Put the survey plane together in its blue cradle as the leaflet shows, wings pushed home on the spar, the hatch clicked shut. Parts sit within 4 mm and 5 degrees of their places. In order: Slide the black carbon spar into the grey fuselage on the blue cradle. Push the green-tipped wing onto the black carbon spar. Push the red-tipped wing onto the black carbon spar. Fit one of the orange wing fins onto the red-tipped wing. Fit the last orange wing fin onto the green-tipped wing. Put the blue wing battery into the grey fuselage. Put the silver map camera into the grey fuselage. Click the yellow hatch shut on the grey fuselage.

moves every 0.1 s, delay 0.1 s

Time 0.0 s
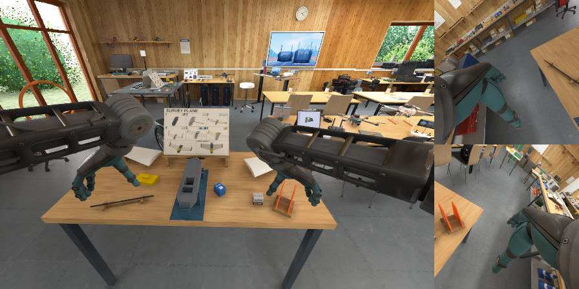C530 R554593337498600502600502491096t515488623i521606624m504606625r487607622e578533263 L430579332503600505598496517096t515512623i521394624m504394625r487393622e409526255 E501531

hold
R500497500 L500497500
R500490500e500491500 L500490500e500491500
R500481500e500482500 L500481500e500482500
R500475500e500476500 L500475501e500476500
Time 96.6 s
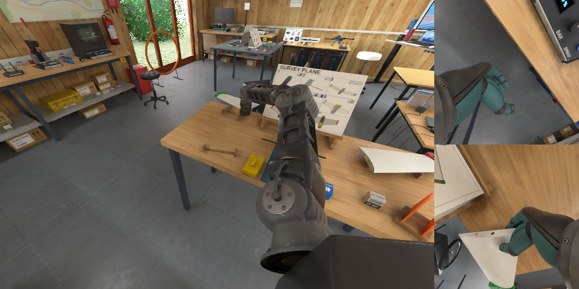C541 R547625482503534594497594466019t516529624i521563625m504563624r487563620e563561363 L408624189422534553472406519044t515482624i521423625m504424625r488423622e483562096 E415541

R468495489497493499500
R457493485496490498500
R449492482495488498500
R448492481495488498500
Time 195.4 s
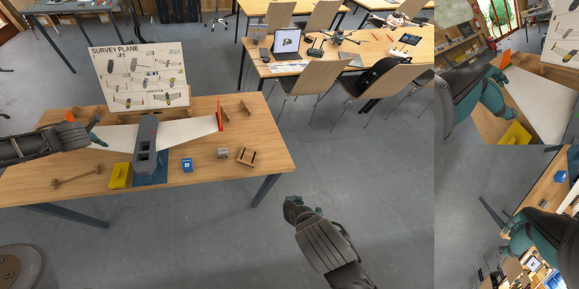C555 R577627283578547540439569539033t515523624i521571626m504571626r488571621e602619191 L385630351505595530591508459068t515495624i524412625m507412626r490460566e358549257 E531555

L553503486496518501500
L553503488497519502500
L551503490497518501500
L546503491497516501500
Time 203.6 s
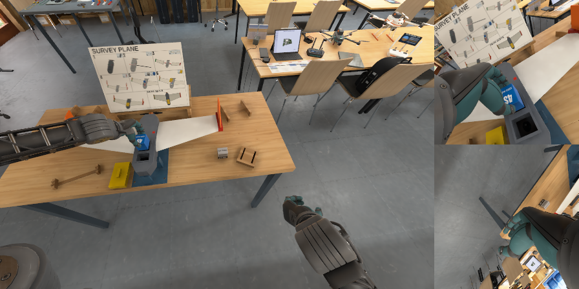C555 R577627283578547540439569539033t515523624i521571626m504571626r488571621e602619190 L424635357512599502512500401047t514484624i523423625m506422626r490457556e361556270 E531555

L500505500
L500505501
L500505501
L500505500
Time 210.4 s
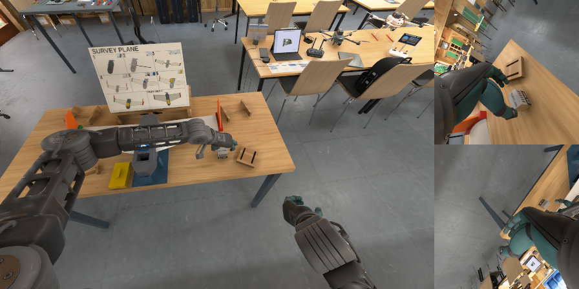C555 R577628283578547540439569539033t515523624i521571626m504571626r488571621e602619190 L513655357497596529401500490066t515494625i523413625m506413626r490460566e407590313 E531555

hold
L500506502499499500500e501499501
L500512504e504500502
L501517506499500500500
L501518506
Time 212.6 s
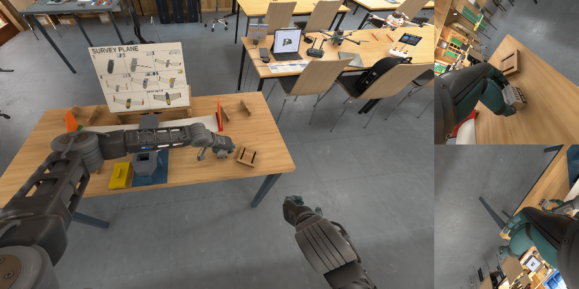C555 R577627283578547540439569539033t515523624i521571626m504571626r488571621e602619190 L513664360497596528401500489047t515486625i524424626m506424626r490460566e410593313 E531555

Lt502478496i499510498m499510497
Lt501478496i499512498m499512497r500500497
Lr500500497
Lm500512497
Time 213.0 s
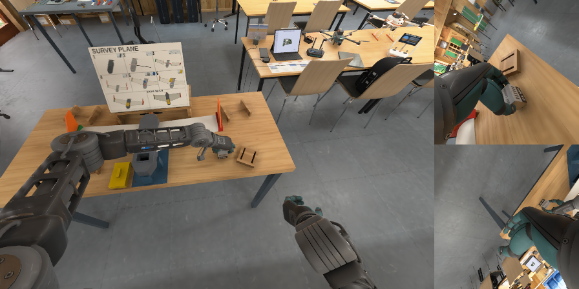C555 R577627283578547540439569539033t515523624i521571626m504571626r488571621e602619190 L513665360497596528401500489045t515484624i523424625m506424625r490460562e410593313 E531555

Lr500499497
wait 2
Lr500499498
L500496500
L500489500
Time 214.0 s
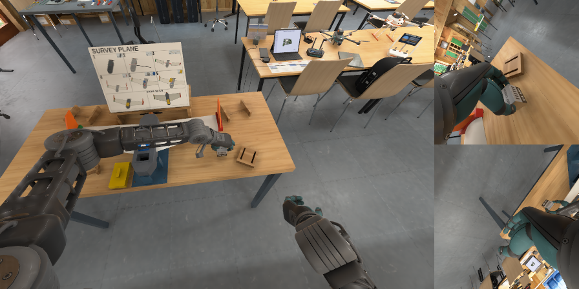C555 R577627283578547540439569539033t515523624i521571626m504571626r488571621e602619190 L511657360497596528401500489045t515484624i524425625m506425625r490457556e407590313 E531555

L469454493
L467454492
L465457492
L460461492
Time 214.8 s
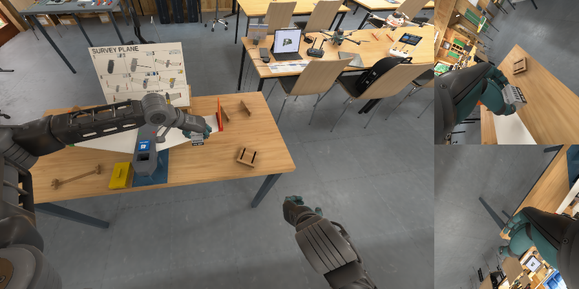C555 R577627283578548540438569539033t515523624i521571626m504571626r488571621e602619190 L484626354497596529401500489045t515484624i524425625m506425625r490457556e381573300 E531555

L479496496
L469496494500499500500
L456496491
L448497488
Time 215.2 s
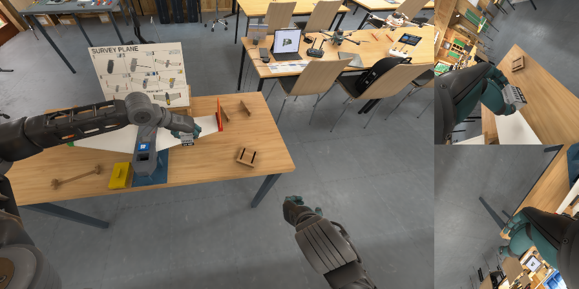C555 R577627283578547540439569539033t515523624i521571626m504571626r488571621e602619190 L474624352497596529401500489045t515484624i524425625m506425625r490457556e374569293 E531555

L445499488
L445501488e477482455
L445502488e482484456
L445503488e485486456
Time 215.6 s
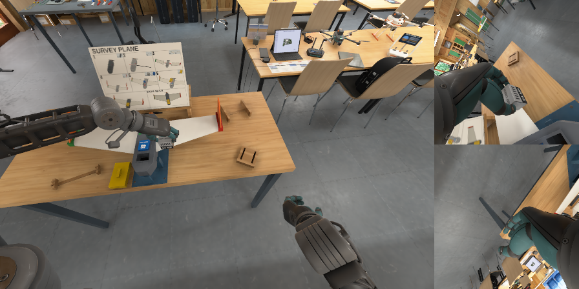C555 R577627283578548540438569539033t515523624i521571626m504571626r488571621e602619190 L452623347497596529401500488045t515484624i524425625m506425625r490457556e363560276 E531555

L448508488e488488459
L455515490
L467521493
L480522496
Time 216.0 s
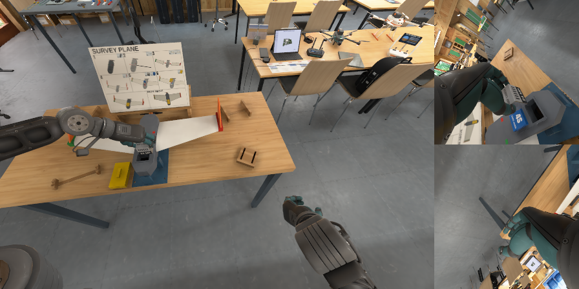C555 R577627283578548540438569539033t515523624i521571626m504571626r488571621e602619190 L432627343497596529401500488045t515484624i524425625m506425625r490457556e358555260 E531555

L491516498
hold
L499502500
hold
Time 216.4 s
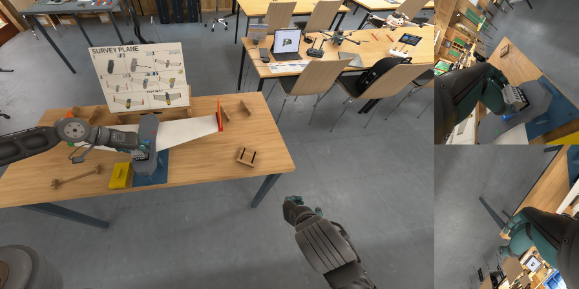C555 R577627283578547540439569539033t515523624i521571626m504571626r488571621e602619190 L426633342497596529401500488045t515484624i524425625m506425625r490457556e357556258 E531555

hold
L500500501
L500502501501500500500
L500505501
L500506500501501500500
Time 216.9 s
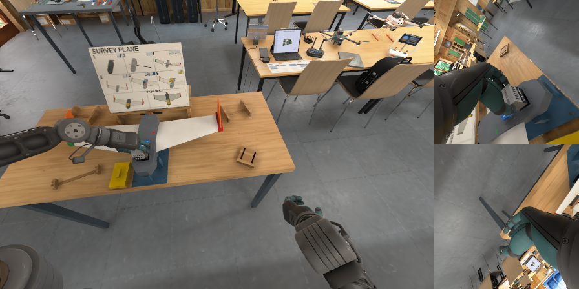C555 R577627283578547540439569539033t515523624i521571626m504571626r488571621e602619190 L426634342497596529401500488045t515484624i524425625m506425625r490457556e357556258 E531555

L500506500
L500505500
L500505500
L500505500
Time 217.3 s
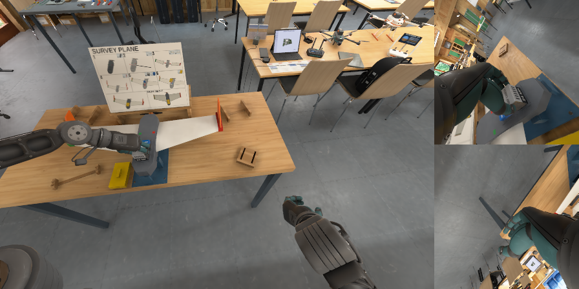C555 R577627283578547540439569539033t515523624i521571626m504571626r488571621e602619190 L426637342497595530401500489045t515484624i524425625m506425625r490457556e357556259 E531555

L500506500
L500506500
L500506500
L500505500
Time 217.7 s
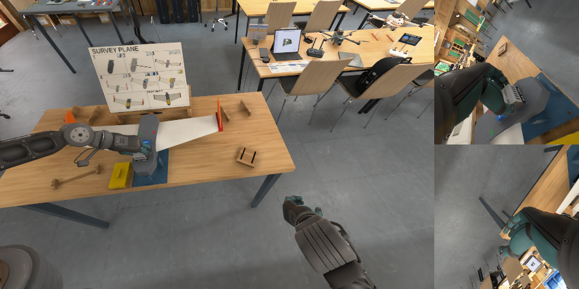C555 R577627283578547540439569539033t515523624i521571626m504571626r488571621e602619190 L426639342497595530401500489045t515484624i524425625m506425625r490457556e357556260 E531555

L500505500
L500505500
L500505500
L499505500
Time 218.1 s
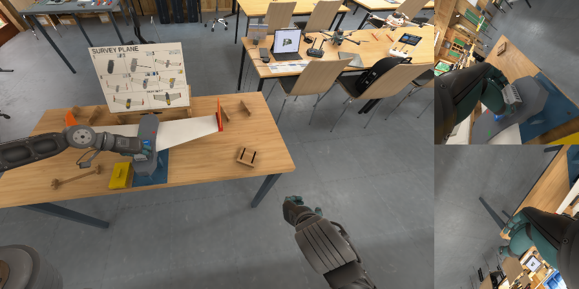C555 R577627283578547540439569539033t515523624i521571626m504571626r488571621e602619190 L426641342497595530401500489045t515484624i524425625m506425625r490457556e358557261 E531555

L499506501
L500506501
L500505500
L500505500
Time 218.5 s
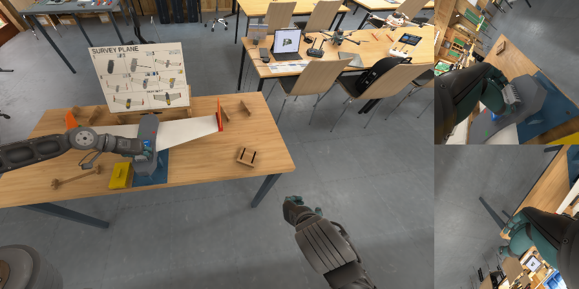C555 R577627283578547540439569539033t515523624i521571626m504571626r488571621e602619190 L426644342497595530401500489045t515484624i524425625m506425625r490457556e358557262 E531555

L500500500
hold
hold
hold
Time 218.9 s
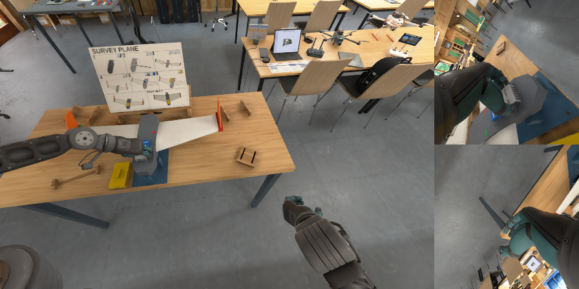C555 R577628283578547540439569539033t515523624i521571626m504571626r488571621e602619190 L426644342497595530401500489045t515484624i524425625m506425625r490457556e358557262 E531555

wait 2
Lt501479496i499510499m500510498
Lt500491499i500504500m500504499
Lt500501500i500499500m500499500
Lt500503500i500498500m500498500
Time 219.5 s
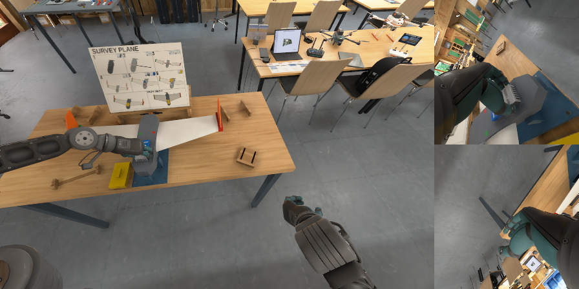C555 R577627283578547540439569539033t515523624i521571626m504571626r488571621e602619190 L426643342497595530401500489046t515485624i524424625m507424626r490457556e358557262 E531555

Lt500504500i500496500m500496500
Lt500506500i500493500m500492500r500501503
Lt500504500m500494500r500502506
Lt500501500r500503507
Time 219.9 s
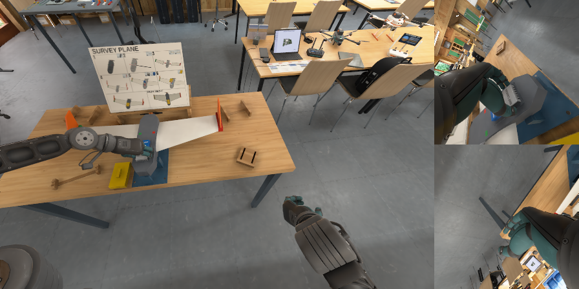C555 R577627283578547540439569539033t515523624i521571626m504571626r488571621e602619190 L426644342497595530401500489057t515490625i524418625m507418626r490458558e358557262 E531555

Lr500501505
Lr500501504
hold
L500495500
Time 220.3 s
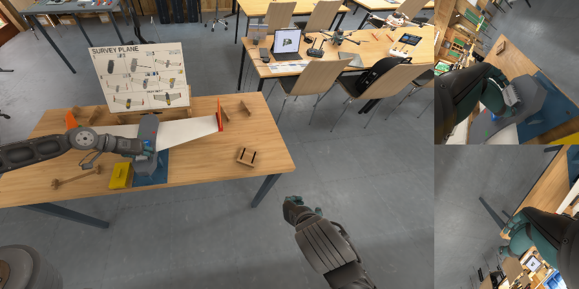C555 R577627283578547540439569539033t515523624i521571626m504571626r488571621e602619190 L426644342497595530401500489059t515490624i524416625m507416626r490460565e358557262 E531555

L500487500
L500476498
L500467494
L501467493
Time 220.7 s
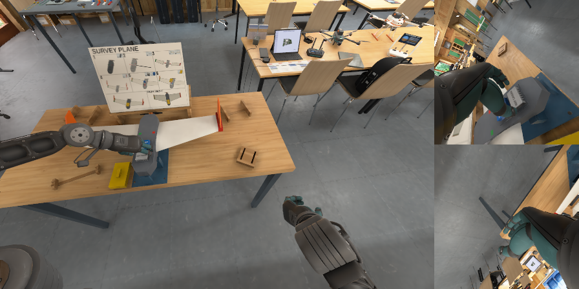C555 R577627283578547540439569539033t515523624i521571626m504571626r488571621e602619190 L426637342497595530401500489059t515490624i524416625m507416626r490460566e358556260 E531555

L501474494
L501486497
L500494499
hold
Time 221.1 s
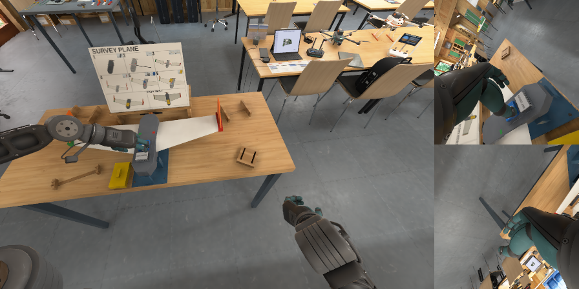C555 R577627283578547540439569539033t515523624i521571626m504571626r488571621e602619190 L426628340497595530401500489059t515490624i524416625m507416626r490460566e357554254 E531555

hold
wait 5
L505498502501503502500t500492500i500508500m500509500
L512494504502506503500t500488500i500512500m500512500
L522488508504511506500t500489500i500512500m500513500
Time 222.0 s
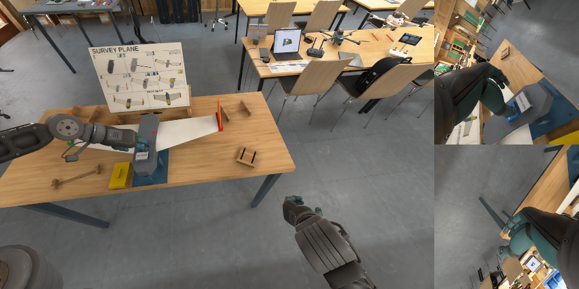C555 R577627283578547540439569539033t515523624i521571626m504571626r488571621e602619190 L427627340496595531400499492051t515487625i524421626m507421626r490460566e357554255 E531555

L530484511505516509500t500491500i500505500m500506500
L537480513506520510500t500497500i500505500m500504500
L541477514507522511500t500497500i500503500
L544475513508522510500t500496499i500504499m499504499
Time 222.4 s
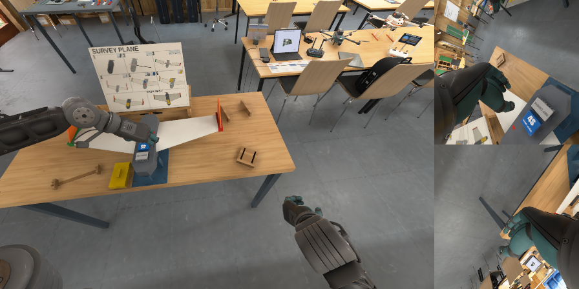C555 R577627283578547540439569539033t515523624i521571626m504571626r488571621e602619190 L440620345493592539402487514031t515477625i524430626m507431626r490460566e359556266 E531555

L548473512509522510500t500499500i500501500m500501500
L553471509510522508500t500499500
L556469507510522507500m500499500
L557468502509521504500
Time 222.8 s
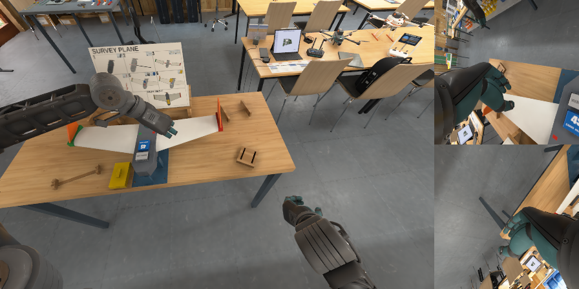C555 R577627283578547540439569539033t515523624i521571626m504571626r488571621e602619190 L460609349496585552413471541028t515475624i524432625m507432626r490460566e367563285 E531555

L558468498508520501500
L557468493507519498500e535507536
L555469489507518496500
L547473485505515494500
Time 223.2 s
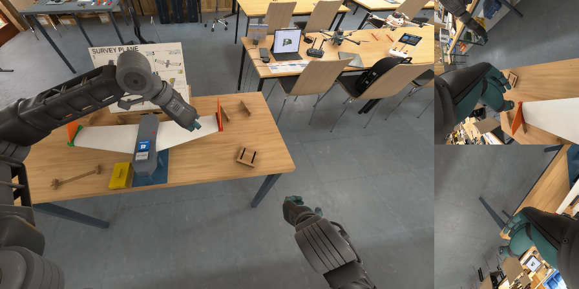C555 R577627283578547540439569539033t515523624i521571626m504571626r488571621e602619190 L484595348511579560428465559028t515475624i524432626m506432625r490460566e382569302 E531555

L533481483502511493500
L500498486498502494500
L468515491494493496500
L449526494492487497500
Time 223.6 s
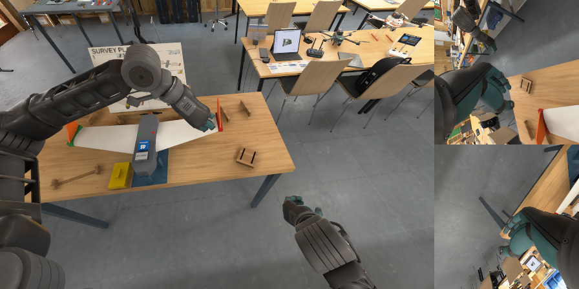C555 R577627283578547540439569539033t515523624i521571626m504571626r488571621e601619190 L492590342523577560431470566028t515475624i524432626m506432625r490460566e388569306 E531555

L447527494492486497500
L449527495492486498500
L449527495491487498500
L449526495491487498500
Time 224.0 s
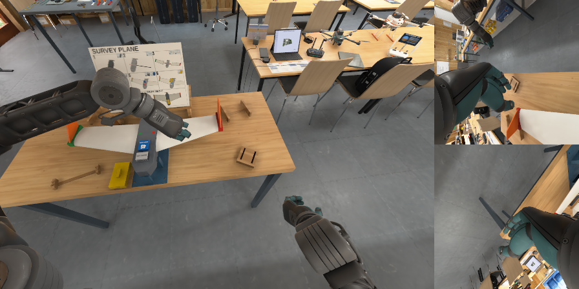C555 R577627283578548540438569539033t515523624i521571626m504571626r488571621e602619190 L471601340515582555418479554028t515475624i524432626m506432625r490460566e370564288 E531555

L449526495492486498500e478484454
L449526495492486498500
L449526495492487498500
L449526495491487498500
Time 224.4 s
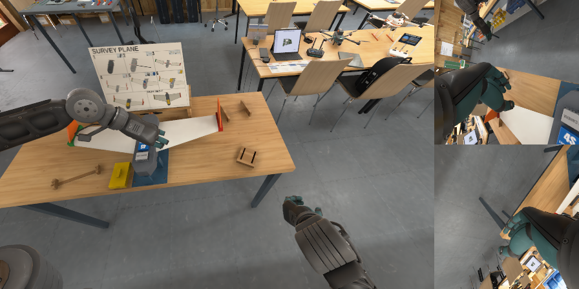C555 R577627283578548540438569539033t515523624i521571626m504571626r488571621e602619190 L450612338508588547409487540028t515475624i524432626m506432625r490460566e361557270 E531555

L449526495492486498500
L449526495492486498500
L449526495492486498500
L449526496492487498500
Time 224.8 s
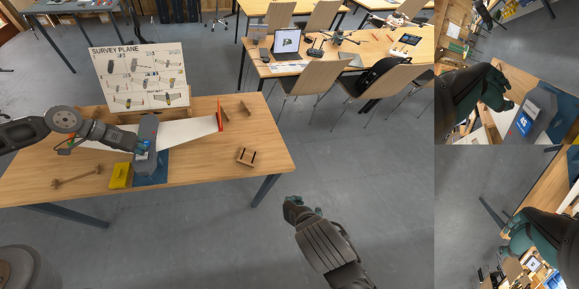C555 R577627283578548540439569539033t515523624i521571626m504571626r488571621e602619190 L429623336503593538403494523028t515475624i524432626m506432625r490460566e357553256 E531555

L448526496492487498500
L449526495492487498500
L450527495492486498500
L454532496493488499500
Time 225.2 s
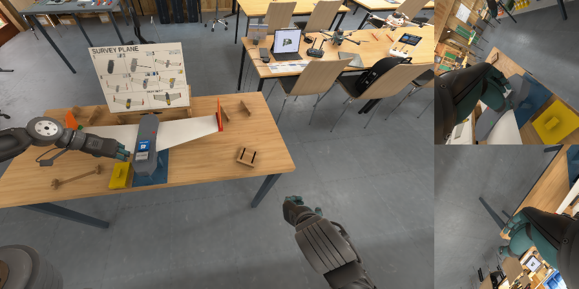C555 R577627283578548540439569539033t515523624i521571626m504571626r488571621e602619190 L408634334500596527400499504028t515475624i524432626m506432625r490460566e356552248 E531555

L461538497494490499500
L474544498496493499500
L484545499497495500500
L493537499
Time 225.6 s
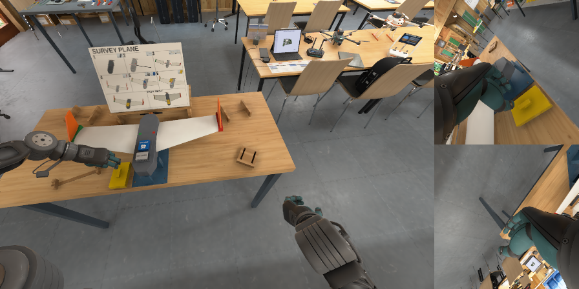C555 R577627283578548540439569539033t515523624i521571626m504571626r488571621e602619190 L394650332499598520400501491028t515475624i524432626m506432625r490460566e356556248 E531555

L497526500
L500513500
hold
hold
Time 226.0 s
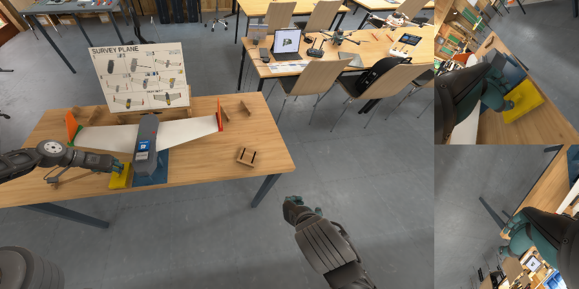C555 R577627283578547540439569539033t515523624i521571626m504571626r488571621e602619190 L392659332498598519400500490028t515475624i524432626m506432625r490460566e356560253 E531555

hold
L500504501
L500509502
L500513503499499500500
L499515503
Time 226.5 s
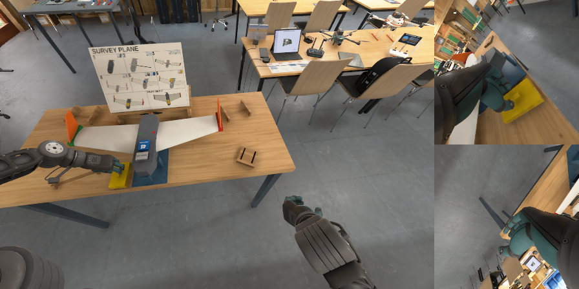C555 R577627283578547540439569539033t515523624i521571626m504571626r488571621e602619190 L392661332498598519400500490028t515475624i524432626m506432625r490460566e356560254 E531555

L499513503
L500511502
L500506501
hold
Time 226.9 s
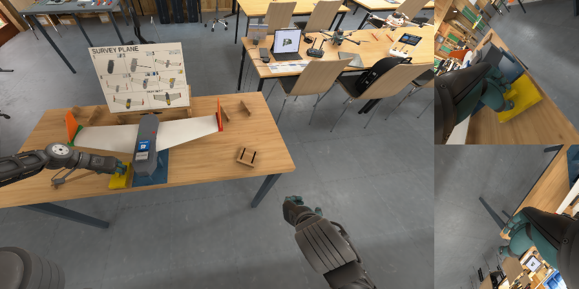C555 R577627283578547540439569539033t515523624i521571626m504571626r488571621e602619190 L392666333498598518401500489028t515475624i524432626m506432625r490460566e356563257 E531555

L500500500
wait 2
Lt500495500i500505500m500505500
hold
Lt500495500i500506500m500505500
